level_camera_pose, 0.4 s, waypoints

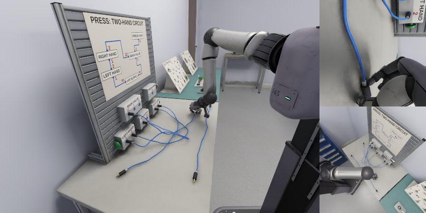R 201 467 830, 28 82 49, -87 0 50, 13, tips 12 21 104, 13 57 105, 5 37 62, -8 34 55. Base. Camera 479, -4 44 90, 100 8 0
R550617458528582549413500550013t500500500i500500500m500500500r500500500 B500500500

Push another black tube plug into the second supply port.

R550617458528583549413500549009t500504500i500495500r500501500
